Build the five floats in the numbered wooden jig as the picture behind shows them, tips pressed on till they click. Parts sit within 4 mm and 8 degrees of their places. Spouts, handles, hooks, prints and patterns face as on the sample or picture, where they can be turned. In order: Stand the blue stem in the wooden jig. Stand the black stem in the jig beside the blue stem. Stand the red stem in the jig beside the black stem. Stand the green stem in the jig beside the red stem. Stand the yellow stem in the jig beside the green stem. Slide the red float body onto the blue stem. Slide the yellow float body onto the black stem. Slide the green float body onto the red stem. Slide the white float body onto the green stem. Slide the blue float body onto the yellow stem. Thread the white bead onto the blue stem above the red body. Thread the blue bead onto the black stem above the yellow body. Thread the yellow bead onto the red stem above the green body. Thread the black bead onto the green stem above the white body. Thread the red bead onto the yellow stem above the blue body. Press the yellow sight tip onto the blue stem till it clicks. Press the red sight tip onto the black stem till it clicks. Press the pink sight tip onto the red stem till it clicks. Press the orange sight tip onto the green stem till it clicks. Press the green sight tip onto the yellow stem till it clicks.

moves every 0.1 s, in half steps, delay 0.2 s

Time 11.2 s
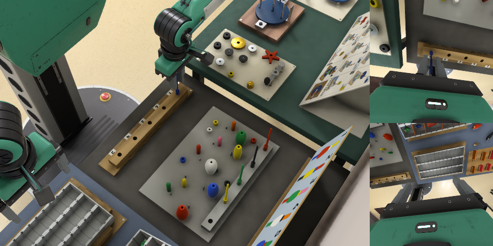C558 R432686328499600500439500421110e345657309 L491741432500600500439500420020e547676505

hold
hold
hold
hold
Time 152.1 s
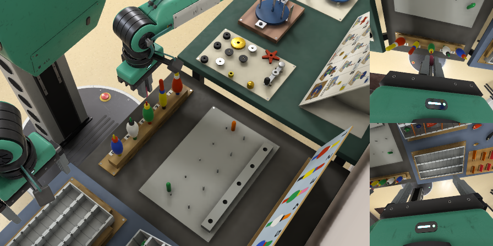C558 R432686328499600501439500421110e345656309 L473717407500600500439500421011e541665470

L499526504
L499522504
L499516504
L499508502
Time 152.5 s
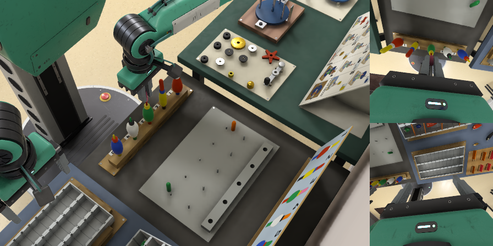C558 R432686328499600500439500421110e345656309 L472723407500600500439500421011e541667470

hold
hold
hold
L501510502
L501520504
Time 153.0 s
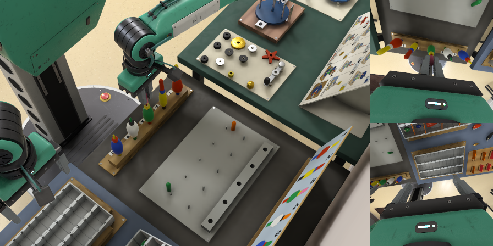C558 R432686328499600501439500421110e345656309 L472724407500600500439500421011e541668470

L501526504
L501528504
L501526504
hold
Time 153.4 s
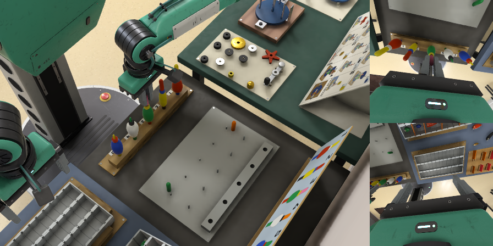C558 R432686328499600500439500421110e345656309 L472726407500600500439500421011e541670470

hold
L501508502
L501502502
hold
L499500504500500500512
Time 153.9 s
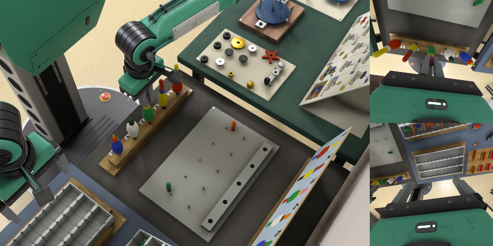C558 R432686328499600500439500421110e345656309 L472727407500600500439500421011e541670470

hold
hold
hold
L499496502
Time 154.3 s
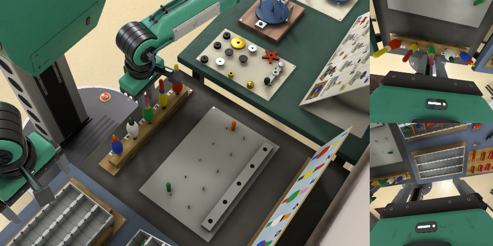C558 R432686328499600501439500421110e345656309 L473728408500600500439500421023e541671470

L499482502
L499464502
L499444502
L501434502
L506440502
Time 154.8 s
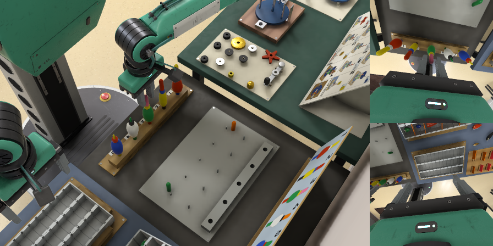C558 R432686328499600500439500421110e345656309 L473724407500600500439500421023e541668470

L514458502500500500507
L533488501
L554512501
L572534502
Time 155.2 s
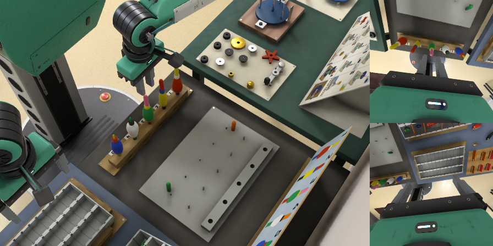C558 R432686328499600501439500421110e345656309 L474712407500600500439500421023e541662472

L583548501e514526552
L587554500
L588556498
L590558499
